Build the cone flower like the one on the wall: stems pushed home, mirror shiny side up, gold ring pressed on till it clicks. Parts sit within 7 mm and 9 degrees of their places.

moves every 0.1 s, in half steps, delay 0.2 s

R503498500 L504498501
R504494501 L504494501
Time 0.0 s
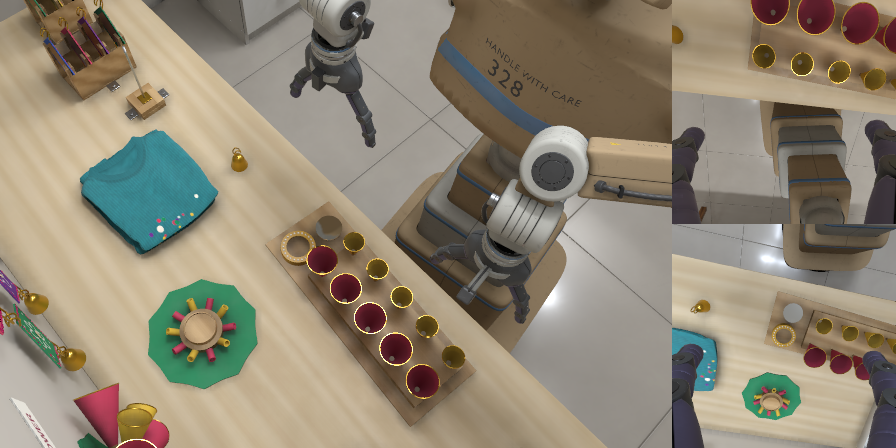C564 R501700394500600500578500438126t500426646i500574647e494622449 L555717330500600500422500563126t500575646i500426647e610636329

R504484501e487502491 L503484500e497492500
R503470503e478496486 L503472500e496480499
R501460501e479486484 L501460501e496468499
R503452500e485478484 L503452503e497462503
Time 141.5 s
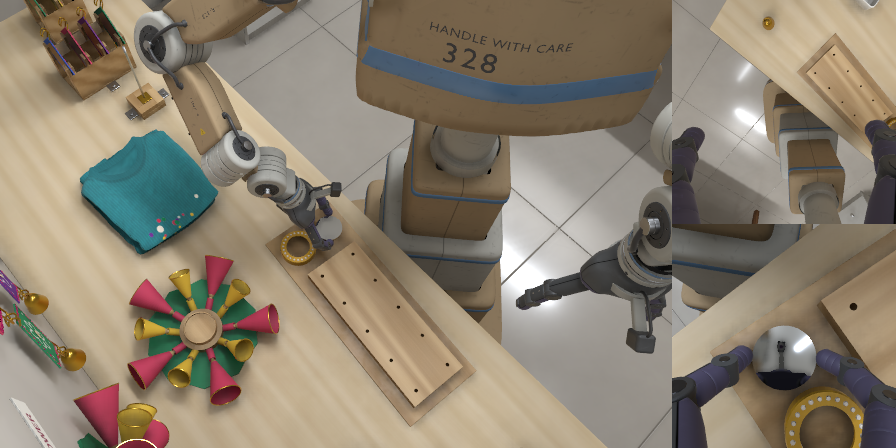C564 R500777382543590501503500400049t500467646i500533646e440687419 L577678309500600500400500510126t500575646i500426647e623599337

Rt500505499i500492499
R501492501i500493499
R501484501
R501474501
R501468501
R501470501
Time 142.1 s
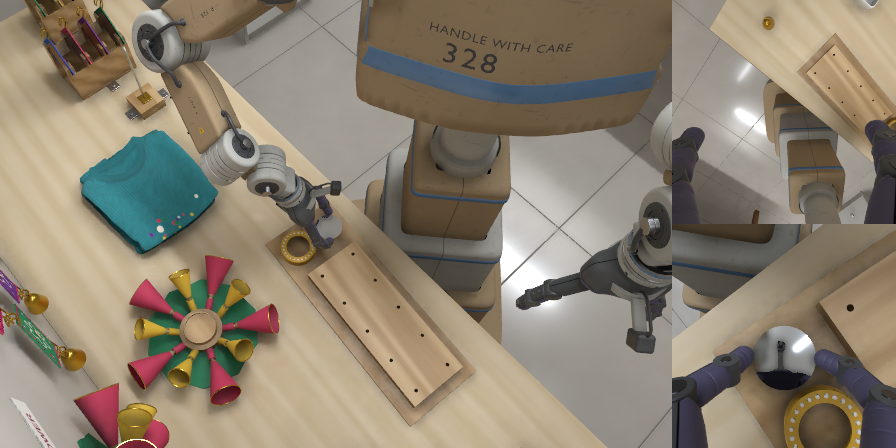C564 R500775382543590501503500400048t500468646i500532646e440686419 L577678309500600500400500510126t500575646i500426647e623599337

R501478501
R503486503
hold
hold
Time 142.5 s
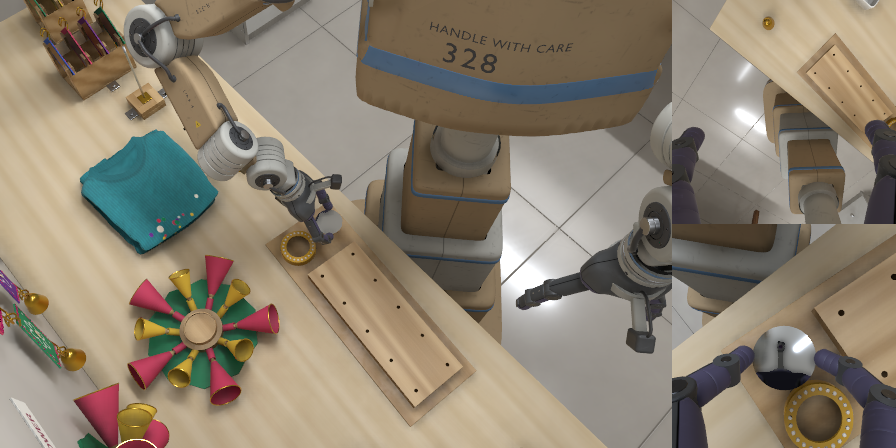C564 R500770382543590501503500400048t500468646i500532646e437683419 L577678309500600500400500510126t500575646i500426647e623599337

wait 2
R503492500
R503486497500502500500
R498476482503508500500
R491468462508518500500
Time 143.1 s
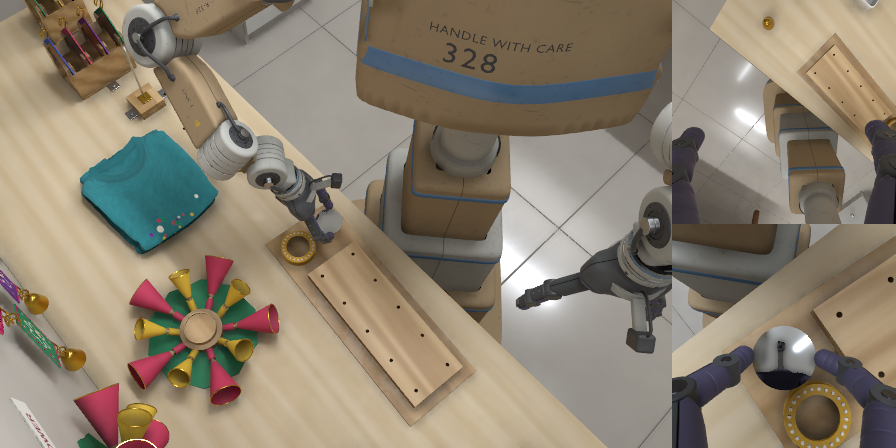C564 R500769382543590501502500400048t500468646i500532646e437683419 L577678309500600500400500510126t500575646i500426647e623599337

R479464433511532502500
R464464409513544504500
R445470394506552505500
R426474391498558509500
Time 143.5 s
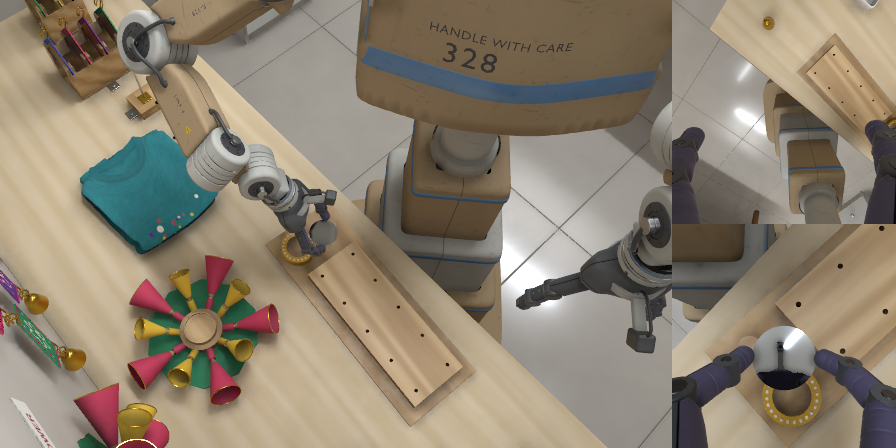C564 R496762371542591499484506402048t500468646i500532646e436682414 L577678309500600500400500510126t500575646i500426647e623599337

R409480397492562512500
R400488408488560511500
R386496417486558506500
R383504433487554502500
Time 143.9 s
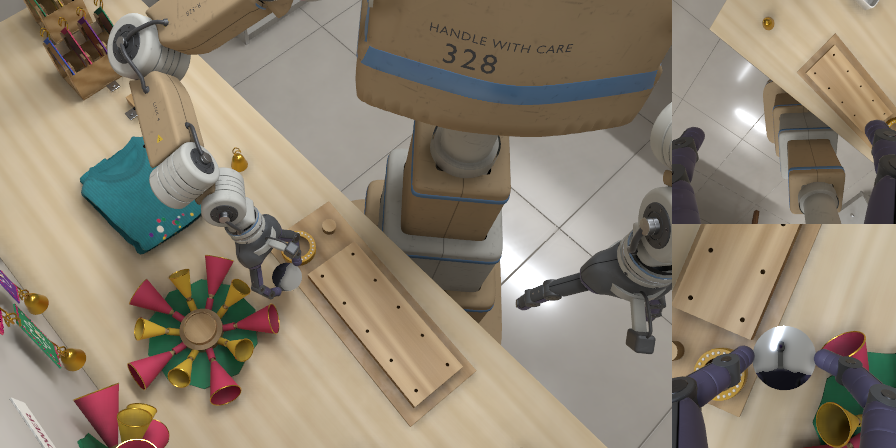C564 R478758347533592480443503418048t500468646i500532646e434680408 L577678309500600500400500510126t500575646i500426647e623599337

R385512451493546499500
R396518469498534496500
R423520484500518497500
R449520494500506500500
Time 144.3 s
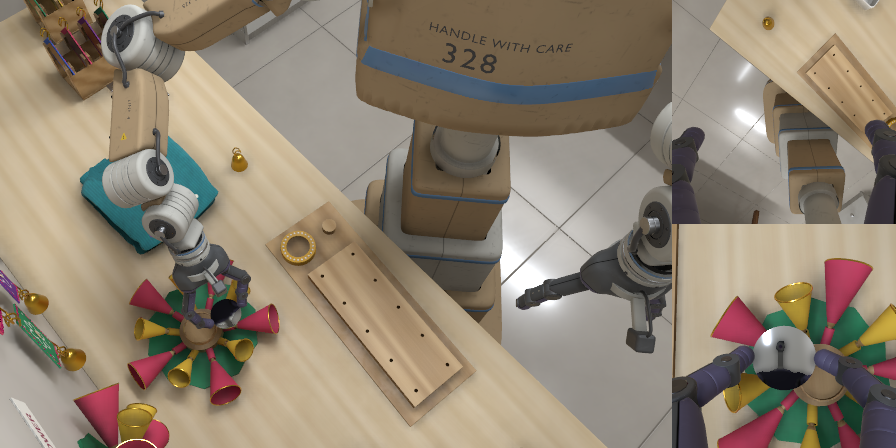C564 R452760332523591465417499445048t500468646i500532646e433677409 L577678309500600500400500510126t500575646i500426647e624599337

R472516499
R490510502
hold
hold
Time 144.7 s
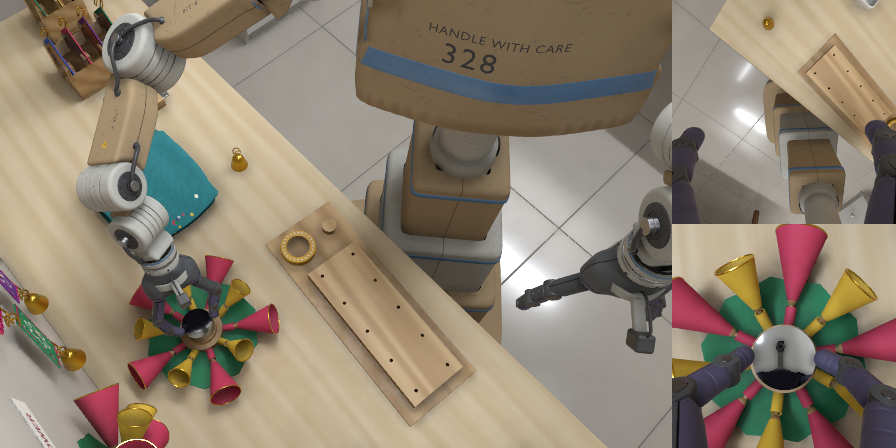C564 R442764330522591464414501449048t500468646i500532646e433678406 L577678309500600500400500510126t500575646i500426647e624599337

hold
R500502506
R499508507
R502512507
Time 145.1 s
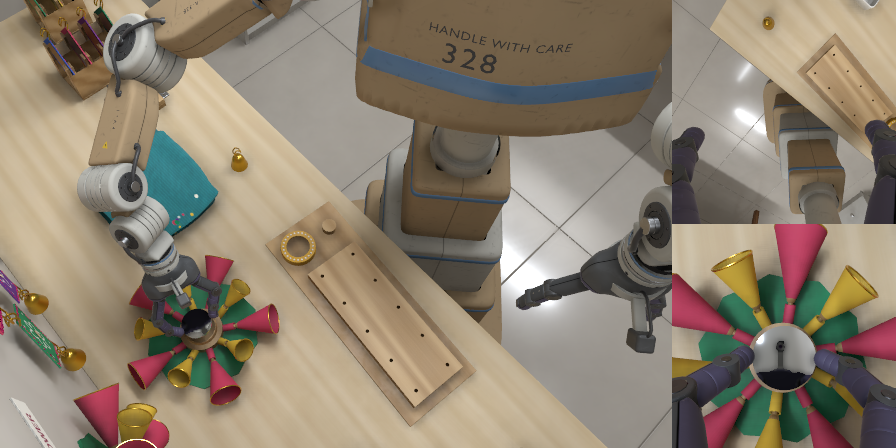C564 R442765331522591464414500449048t500468646i500532646e434678405 L577678309500600500400500510126t500575646i500426647e624599337

R504514504
R503518503
R501518501
R501512501
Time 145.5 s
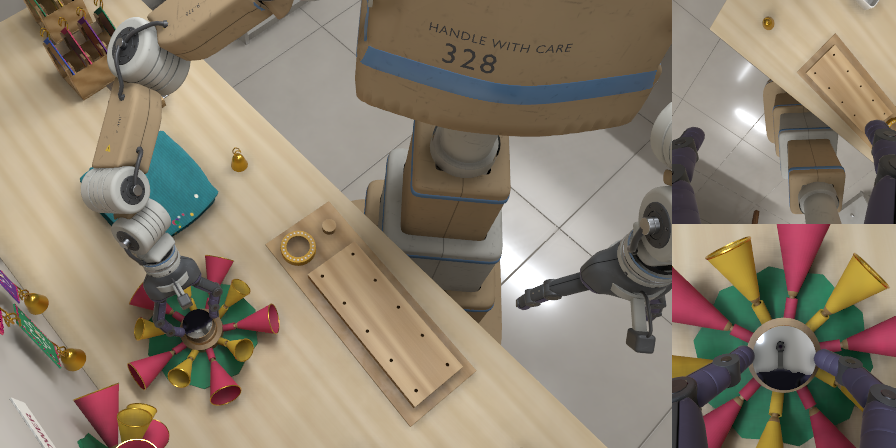C564 R442769331522591464414500449048t500468646i500532646e435680405 L577678309500600500400500510126t500575646i500426647e624599337

R503508503500502500500
R503506503
hold
R501498501
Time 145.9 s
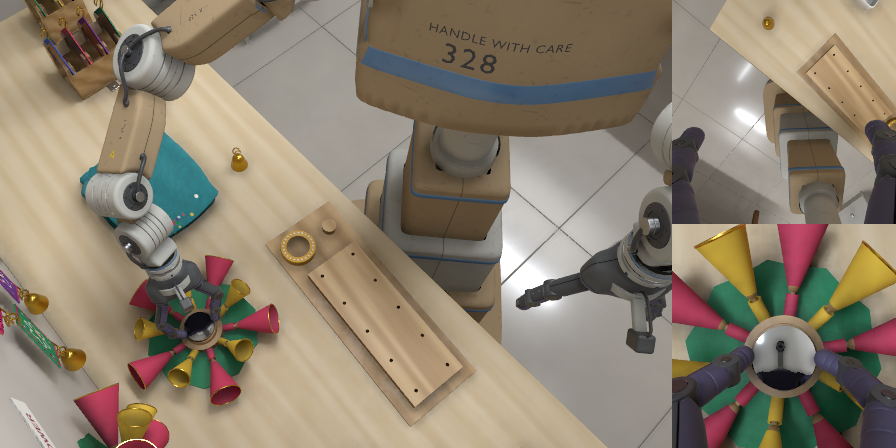C564 R441772331522591464414500449048t500468646i500532646e436682404 L577678309500600500400500510126t500575646i500426647e624599337

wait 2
Rt500503499i500495499
Rt500501500i500498500
Rt500499500i500501500
Rt500497500i500503500
Rt500496500i500504500
hold
Rt500497500
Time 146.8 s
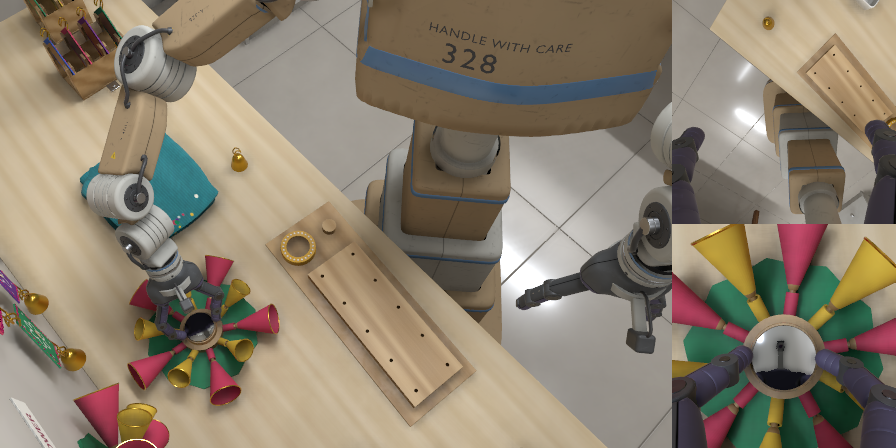C564 R441773331521591464414500450050t500466646i500533646e437682404 L577678309500600500400500510126t500575646i500426647e624599337

hold
Ri500501500
R502490504
R499480507
R495466514499498501500
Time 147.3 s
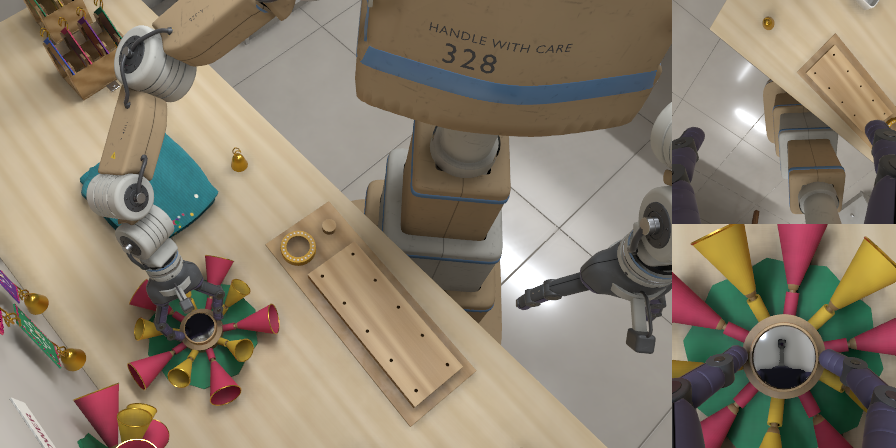C564 R441773331521591464414500450058t500462646i500537646e437682404 L577678309500600500400500510126t500575646i500426647e624599337

R493454520497492503500
R500454527492468515500
R513462530487442529500t500494500i500506500
R529470537486430536500t500490500i500511500
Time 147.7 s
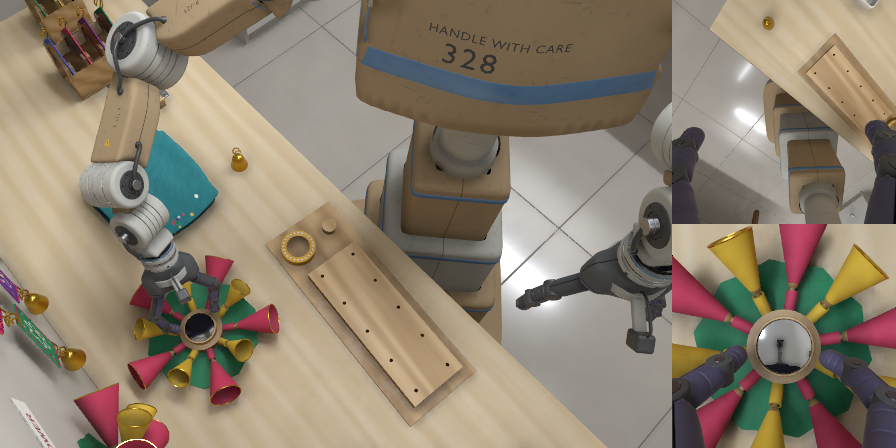C564 R440767334521591464415499447058t500462646i500537646e433678408 L577678309500600500400500510126t500575646i500426647e624599337

R544476544487424539500t500491500
R555480552488424540500e480456522
R563484556488426540500
R570488563491424540500
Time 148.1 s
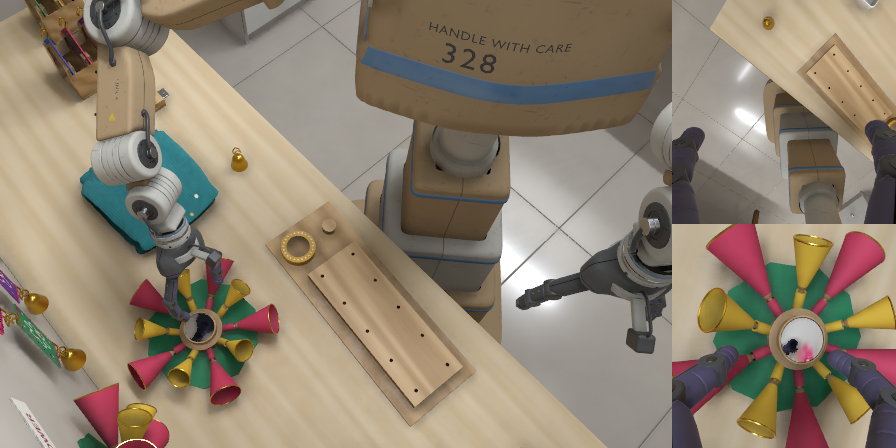C564 R445760342516592464454475415075t500453646i500546646e428669415 L577678309500600500400500510126t500575646i500426647e624599337

R571490564492426539500
R571496564494430537500
R568502559496434534500
R564506555498440533500
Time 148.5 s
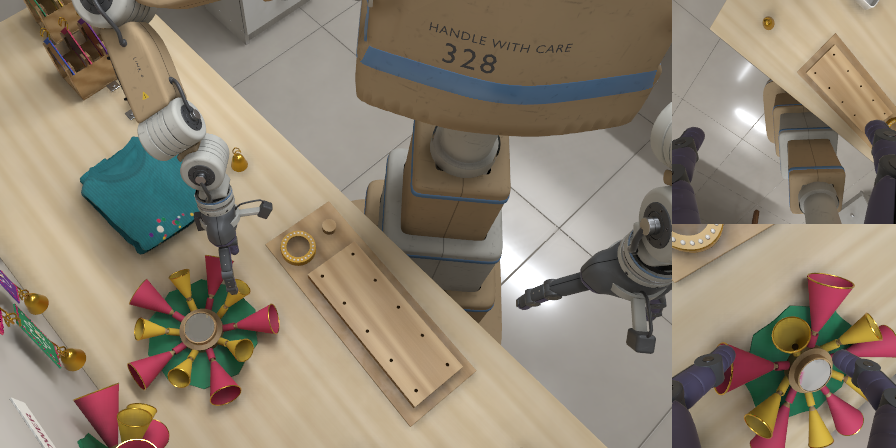C564 R458758353508593464509463407079t500452646i500548646e426662419 L577678309500600500400500510126t500575646i500426647e624599337

R556508548499446531500
R549512538500452527500
R544514532500458524500
R537516528500464521500
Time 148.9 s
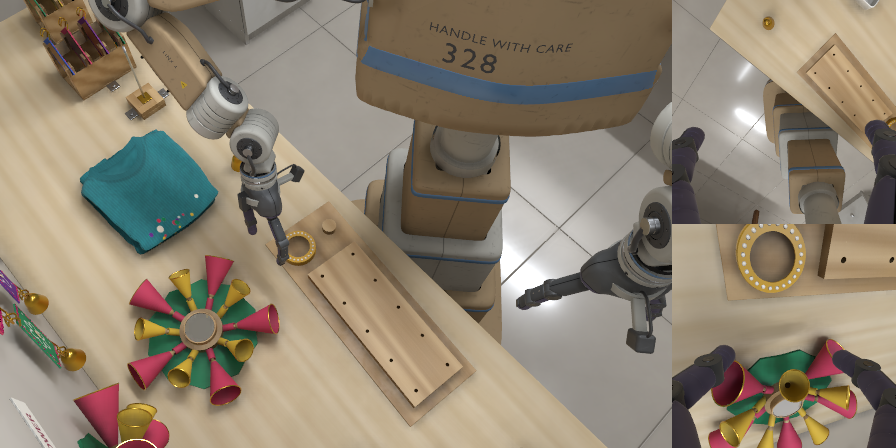C564 R472759365501593464559470425079t500452646i500548646e429669425 L577678309500600500400500510126t500575646i500426647e623599337

R531518525501466520500
R529520521501466520500
R526520516501470520500
R525526514501474520500
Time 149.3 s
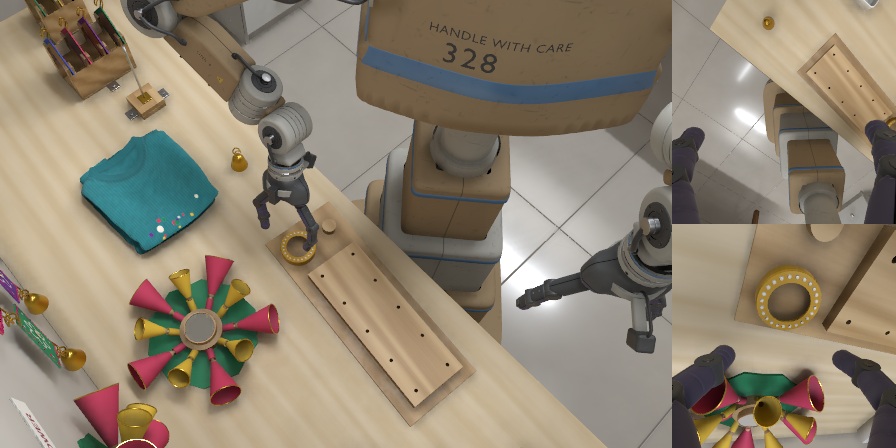C564 R481764373496593465585485449079t500452646i500548646e437679432 L577678309500600500400500510126t500575646i500426647e623599337

R520530510502480518500
R511522502502488513500
R504512498499496507500
R501506499
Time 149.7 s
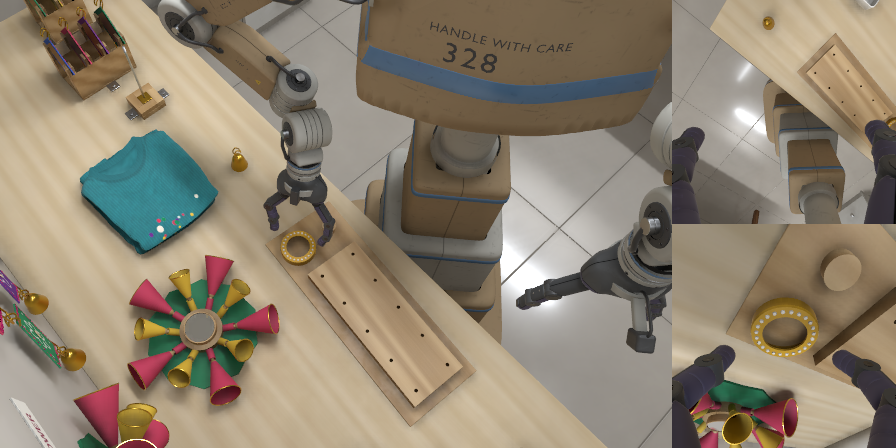C564 R486770376490593465594497467079t500452646i500548646e448689436 L577678309500600500400500510126t500575646i500426647e623599337

R501500501
hold
hold
R501500501
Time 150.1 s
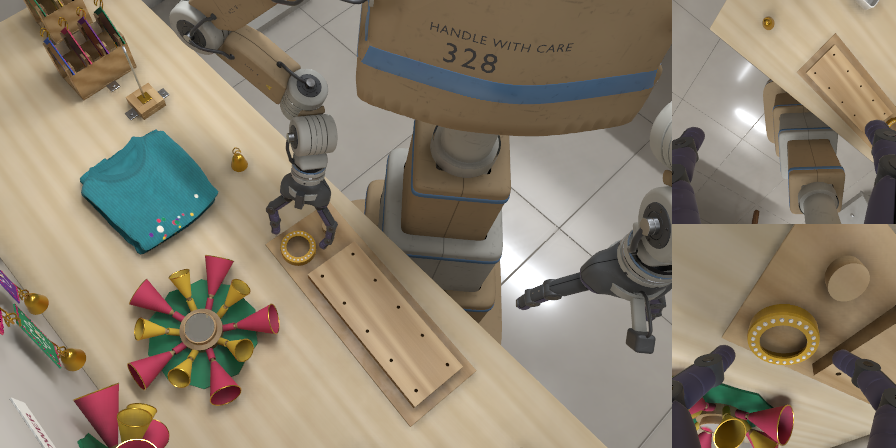C564 R486772375488593465595500468079t500452646i500548646e451691436 L577678309500600500400500510126t500575646i500426647e623599337

R501504501
R503510500
R501514499
R500518494
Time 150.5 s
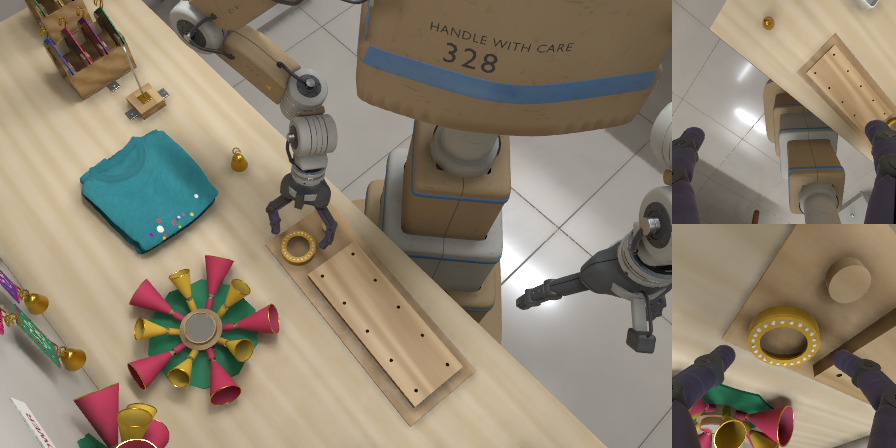C564 R486773375488593465595500468079t500452646i500548646e451691436 L577678309500600500400500510126t500575646i500426647e623599337

R500520494
R500516494
R500510497
hold
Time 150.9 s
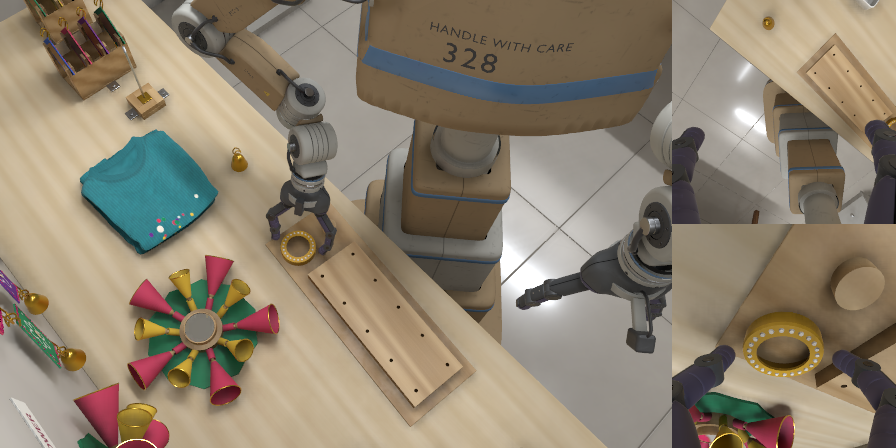C564 R486776374488593464595500468079t500452646i500548646e452693435 L577678309500600500400500510126t500575646i500426647e623599337

hold
R501498501
Rt500513500i500488500
hold
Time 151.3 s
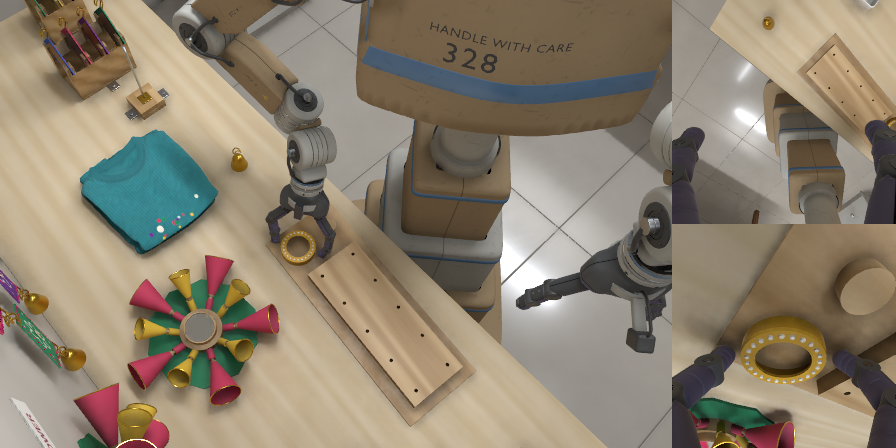C564 R486779373488593464595500468079t500452646i500548646e452693435 L577678309500600500400500510126t500575646i500426647e623599337

Rt500512500i500488500
Rt500505499i500488499
Rt500521495i500464491
Rt500536488i500445478
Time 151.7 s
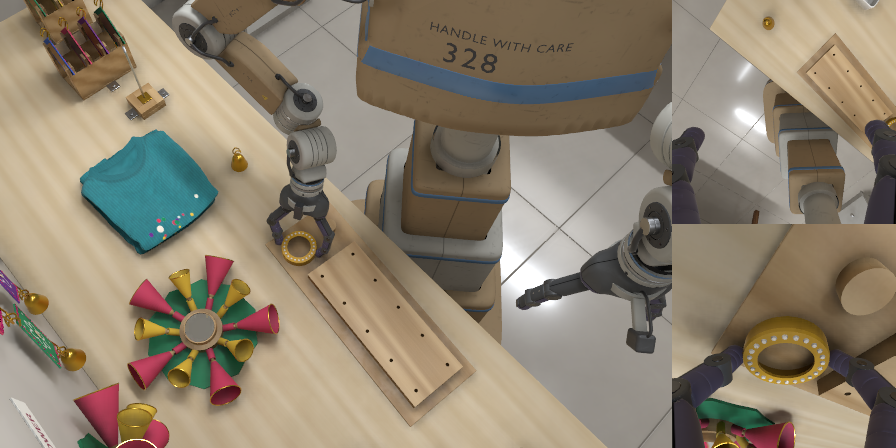C564 R486779373488593464595500468065t500460646i500542647e452693435 L577678309500600500400500510126t500575646i500426647e623599337

R503494500t500541485i500443473
R503486500t500543483i500441471
R503478503
R503470503t500542484
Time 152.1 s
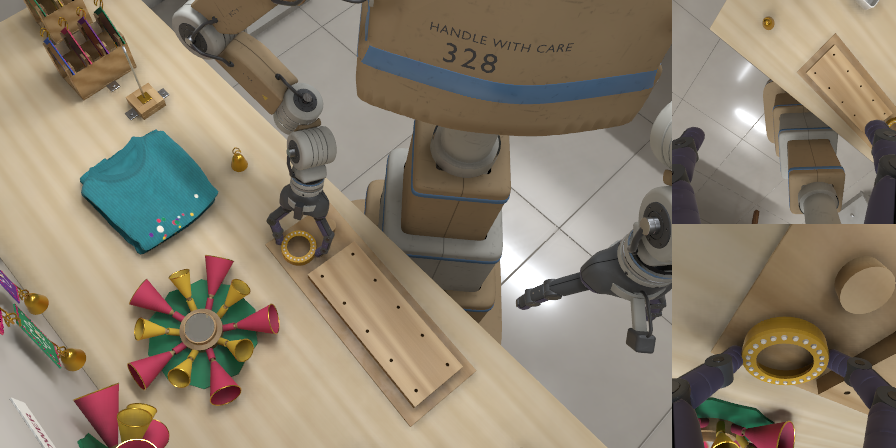C564 R486778373488593464595500468062t500462646i500540646e452693435 L577678309500600500400500510126t500575646i500426647e623599337

R501468501
R500474503
R503482503
hold
